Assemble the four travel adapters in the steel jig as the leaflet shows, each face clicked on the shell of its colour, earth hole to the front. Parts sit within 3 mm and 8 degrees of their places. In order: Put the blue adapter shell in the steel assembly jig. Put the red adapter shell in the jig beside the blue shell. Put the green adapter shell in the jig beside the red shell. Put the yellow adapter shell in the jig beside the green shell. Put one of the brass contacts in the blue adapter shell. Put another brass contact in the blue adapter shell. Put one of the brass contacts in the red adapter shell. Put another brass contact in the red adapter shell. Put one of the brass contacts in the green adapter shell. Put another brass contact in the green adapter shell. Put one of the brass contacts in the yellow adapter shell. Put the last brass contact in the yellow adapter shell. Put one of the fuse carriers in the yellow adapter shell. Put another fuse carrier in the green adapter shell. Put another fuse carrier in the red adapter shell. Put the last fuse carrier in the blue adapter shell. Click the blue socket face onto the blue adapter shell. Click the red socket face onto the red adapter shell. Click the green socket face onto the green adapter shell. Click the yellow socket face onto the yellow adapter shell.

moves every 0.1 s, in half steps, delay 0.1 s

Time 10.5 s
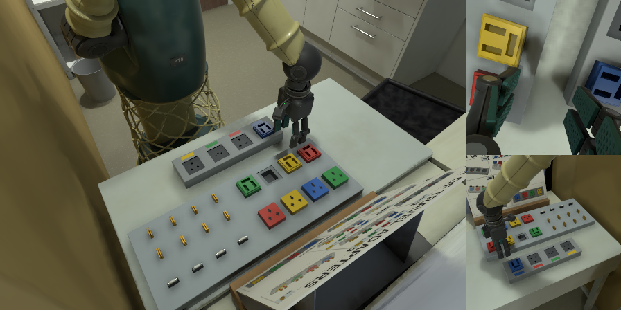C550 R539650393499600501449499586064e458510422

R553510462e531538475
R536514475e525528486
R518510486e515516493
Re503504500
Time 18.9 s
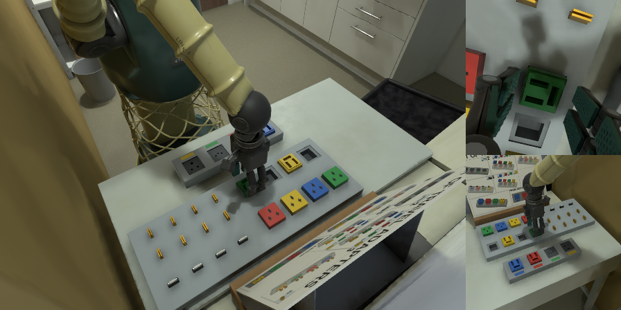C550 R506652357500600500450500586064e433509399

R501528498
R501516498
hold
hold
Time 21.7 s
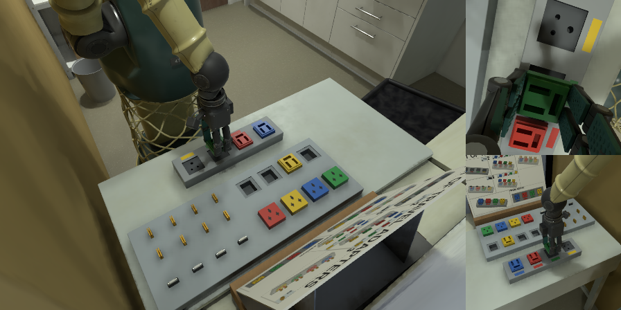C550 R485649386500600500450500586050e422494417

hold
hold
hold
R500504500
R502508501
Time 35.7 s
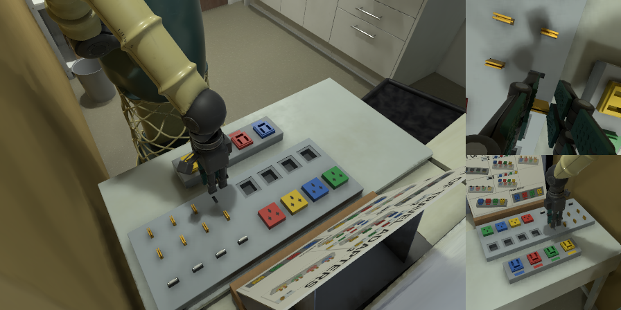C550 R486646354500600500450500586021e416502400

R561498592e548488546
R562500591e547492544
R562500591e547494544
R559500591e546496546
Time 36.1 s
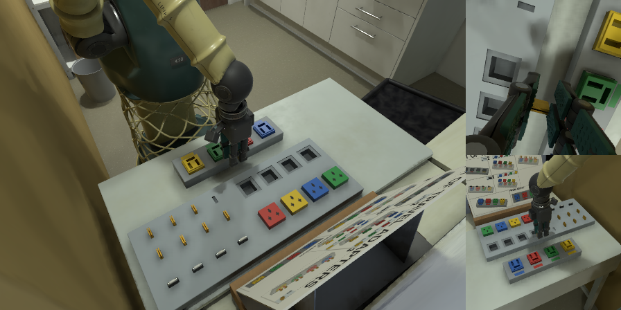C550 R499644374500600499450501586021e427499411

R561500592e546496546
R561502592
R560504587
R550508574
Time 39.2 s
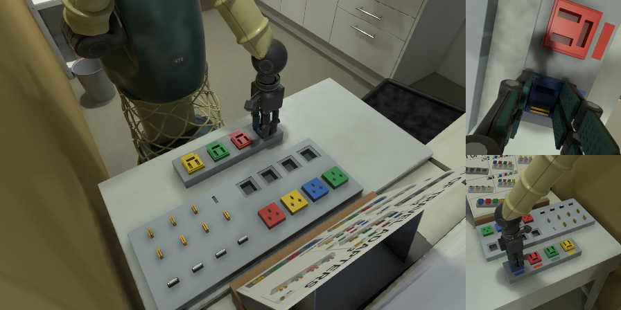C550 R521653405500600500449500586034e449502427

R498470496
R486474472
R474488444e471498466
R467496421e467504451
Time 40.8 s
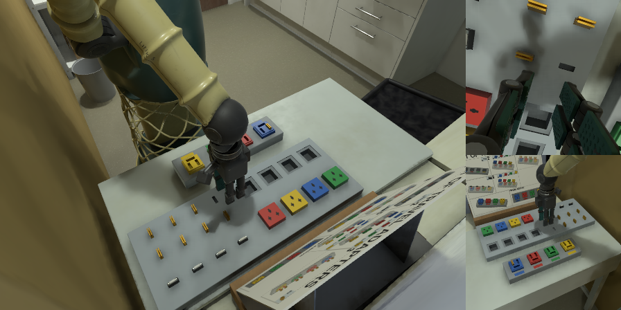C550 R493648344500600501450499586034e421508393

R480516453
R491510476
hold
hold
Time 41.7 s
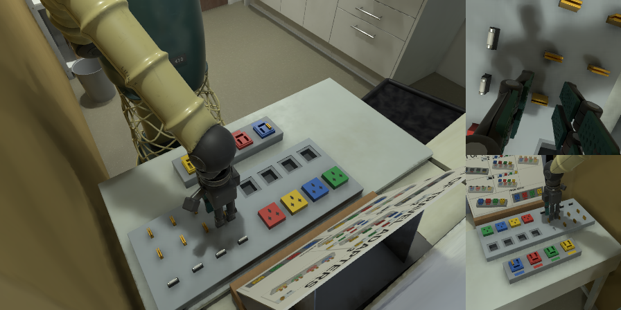C550 R488651333500600500450500586034e418512387

R500528500
R500520500
R502508501
R502502501
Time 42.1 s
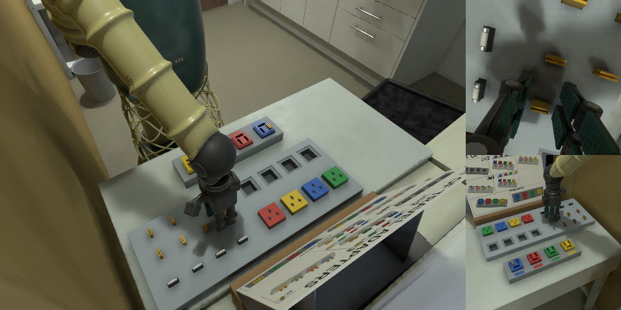C550 R488656333500600500450500586034e420514386

hold
R500500500500500500466
hold
hold
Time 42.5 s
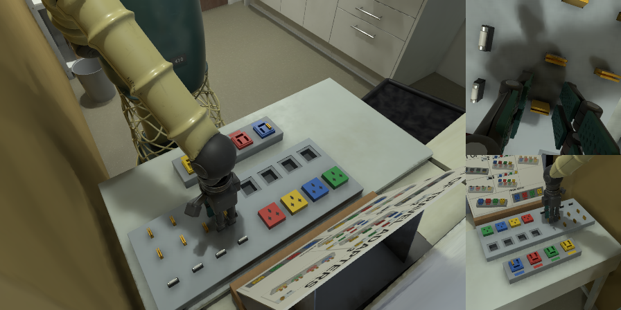C550 R488656333500600500450500586032e420514385

hold
hold
hold
R500484500
R502468504
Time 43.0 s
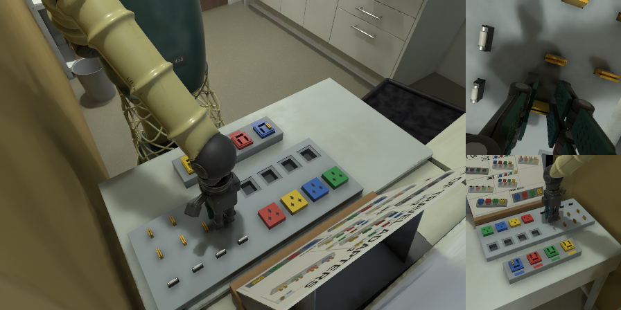C550 R488656333499600500450500586021e420514385

R507454520e483476523
R514452538
R524462562
R532476581500500500500
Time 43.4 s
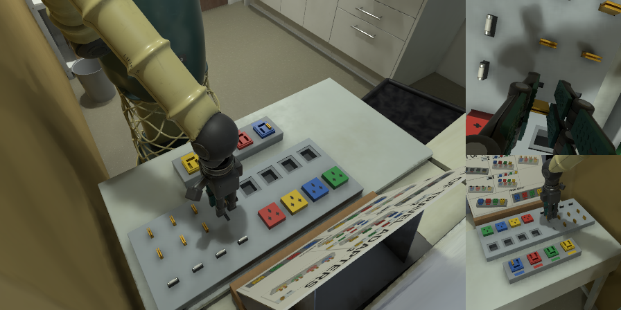C550 R490647338500600500450500586021e418510390

R537490592e526474546
R537496592
R535500593
R535500591
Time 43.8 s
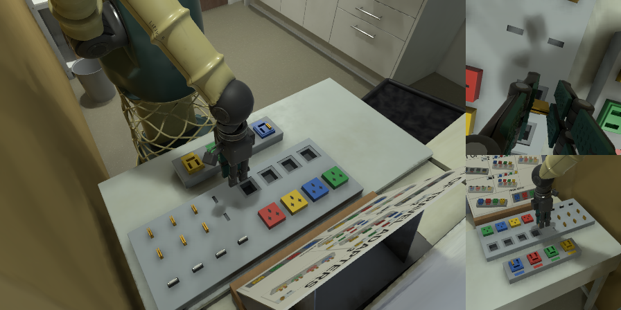C550 R498645358500600499450500586021e424503401

R535500593e528486543
R537500592e526486542
R535500591e528488546
R535500593e530490547
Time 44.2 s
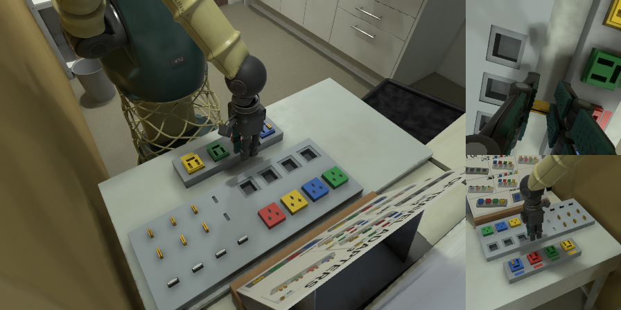C550 R506645378500600499450500586021e431500412

R537500592
R535504588
R528510573
R521512553
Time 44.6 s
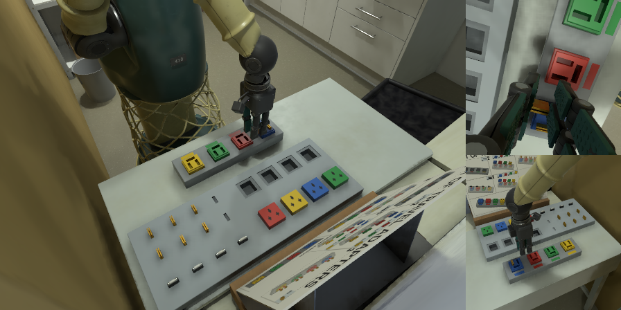C550 R514645397500600499450500586021e439498424

R511514528
R504514508
hold
R498502499500498500500
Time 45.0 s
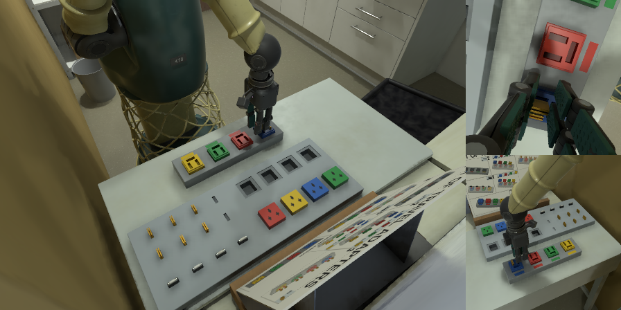C550 R516648402500600500450500586021e443498428

hold
hold
hold
R500504500
R500506500e502504491
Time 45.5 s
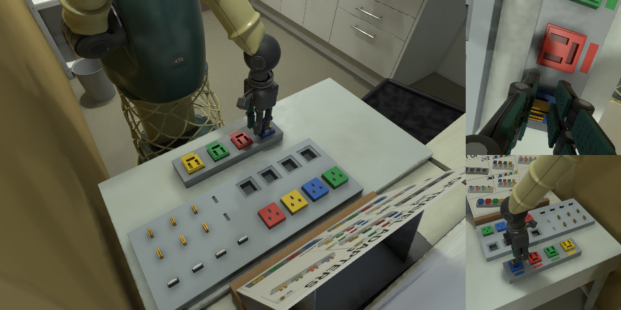C550 R516648402500600500449500586021e443498427

R500510500
R500510500
R499510502
R499510502
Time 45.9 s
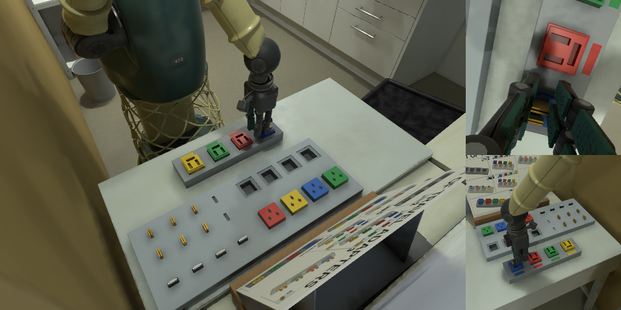C550 R516650402500600500449500586021e444499426

R500512500
R500510500
R500506500
hold
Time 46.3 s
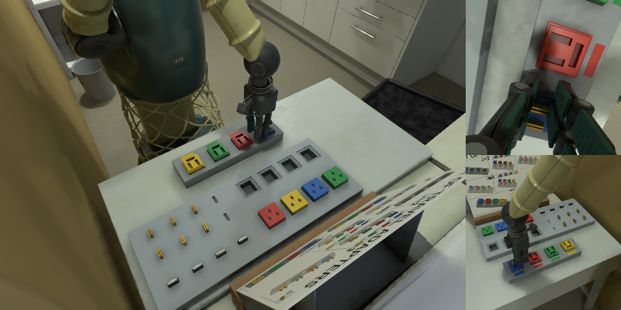C550 R516653402500600500449500586021e445500425

hold
R500500500500502500515
R500500500500502500513
hold
hold
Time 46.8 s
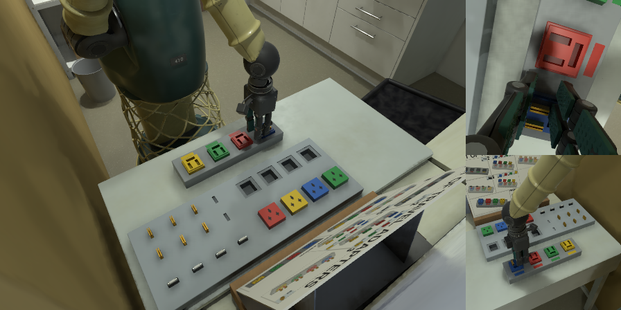C550 R516653402500600500450500586032e446500425

hold
hold
R500480500
R500464500
R500472500
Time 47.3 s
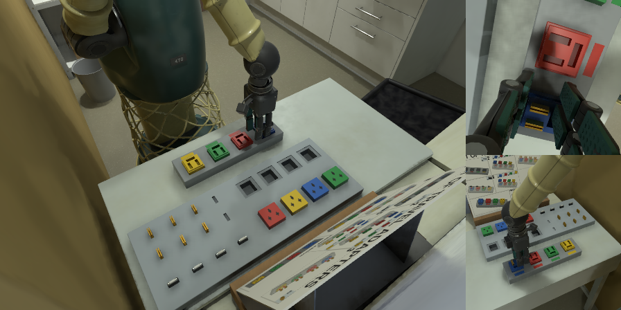C550 R516651402500600500450500586034e445500426

R500492500
hold
hold
hold
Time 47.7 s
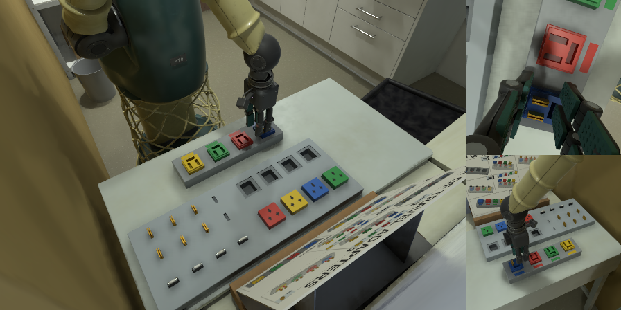C550 R516648402500600500450500586034e443498427

R497498490
R488498466
R471498431e480502473
R455498400500500497500e473502463
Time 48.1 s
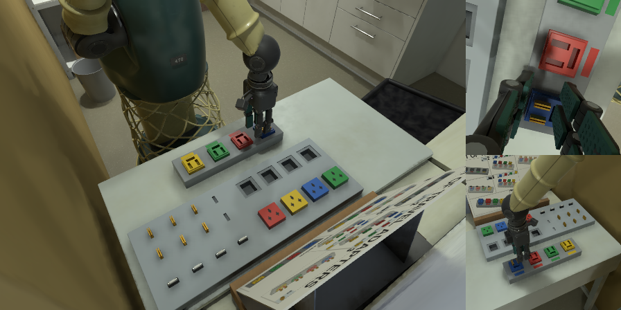C550 R514648399500600500450500586034e442498425

R438500375e466504455
R419502361e461506451
R401506355e458508449
R390508359e458508452
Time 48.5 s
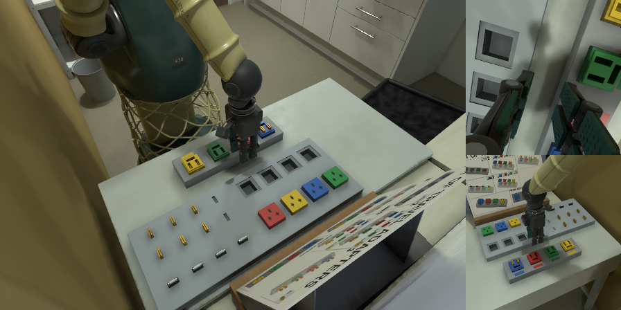C550 R501648373501600500450500586034e434499415

R386508371e460508456
R391510392499500502500e466510462
R406510418e476508472
R433508446498500503500
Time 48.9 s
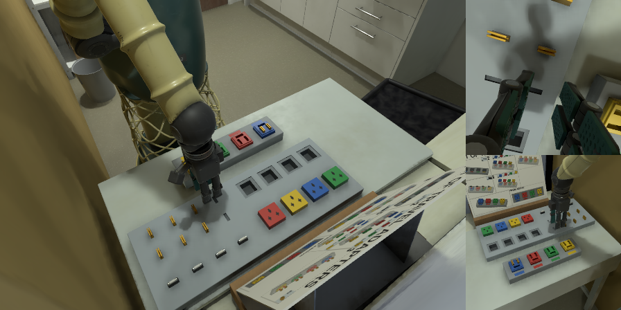C550 R477650346501600501450500586034e424501404

R464502471
R488500489
hold
hold
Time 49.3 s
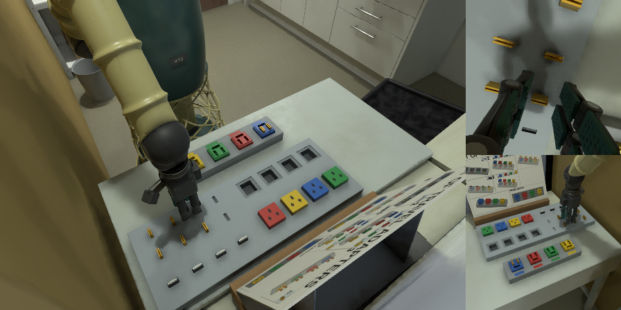C550 R467651338501600500450500586034e421502401

hold
hold
R500516503
R500530503
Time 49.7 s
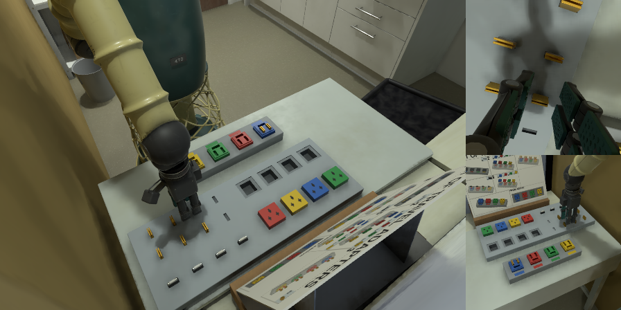C550 R467651338500600500450500586034e421502402

R500526500
R500514500
hold
hold
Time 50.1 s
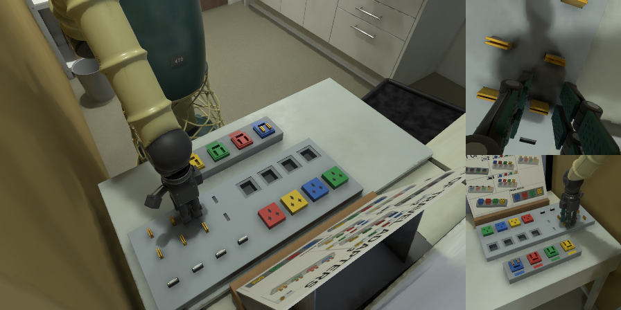C550 R467656338500600500450500586034e423504399

R500500500500500500466
hold
hold
hold
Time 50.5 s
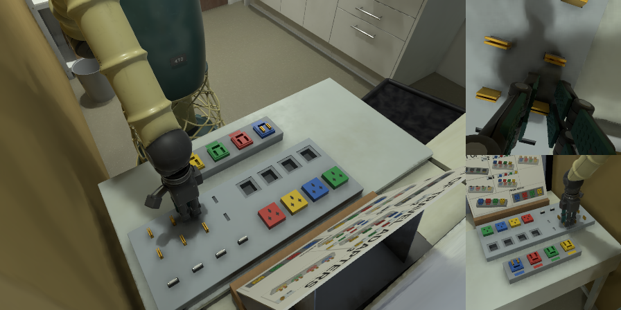C550 R467656338500600500450500586021e423505399

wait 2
R502484501
R502466504
R511452518
R523452537
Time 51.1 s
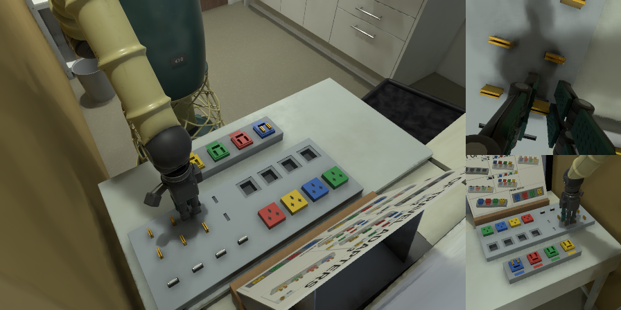C550 R467653338500600500450500586021e422503401

R539464559
R549480578502500501500
R555490588e530484554
R555496590e529488551
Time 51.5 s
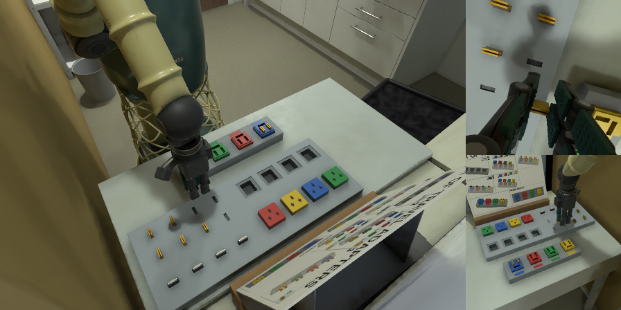C550 R475645350500600500450500586021e426497413

R552500588e530490550
R555500588e532492548
R556500586e532492551
R555500588e532494551
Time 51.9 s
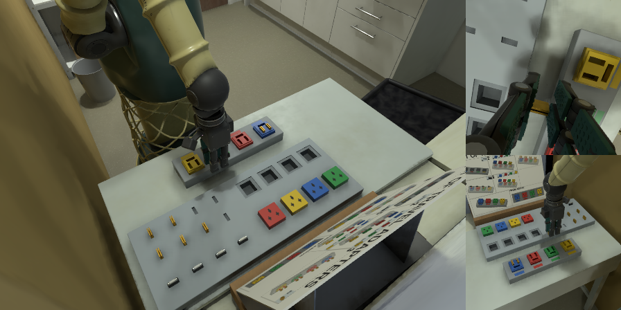C550 R487645369499600500450500586021e433495425

R555502588e532496551
R553504584e530500547
R543510569e525504533
R530514550e514504511
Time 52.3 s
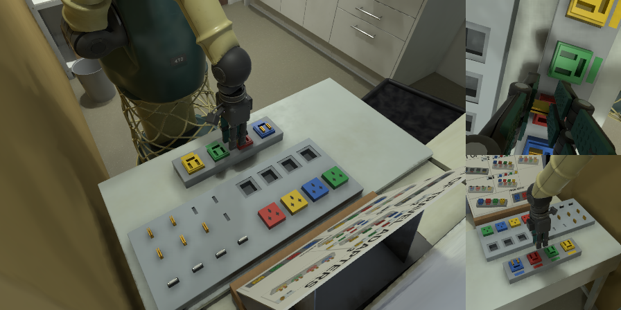C550 R499645388499600500450500586021e441494437

R515514526e502504487
R506514509e497504478
Re496504482
hold
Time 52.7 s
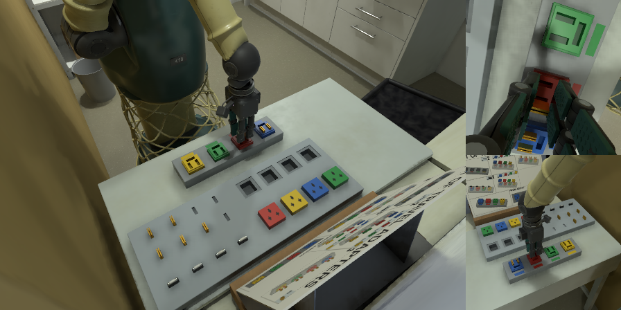C550 R503648395500600500450500586021e443495437

hold
R500500500
hold
R498504499
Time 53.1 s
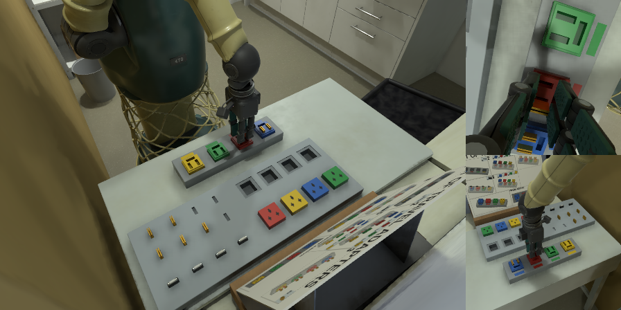C550 R503648395500600500450500586021e443495436

R498508499
R500510500
R500510500
R500510500
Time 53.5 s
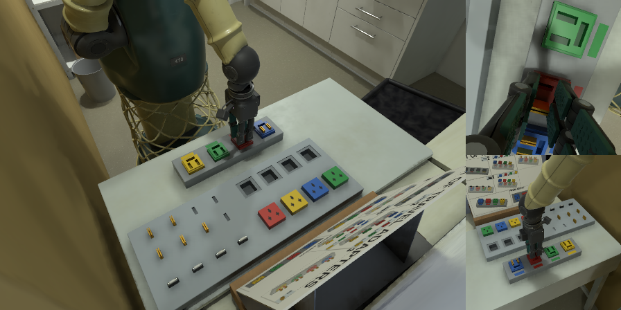C550 R503650395500600500450500586021e444496435

R500512500
R500512500
R500510500
hold
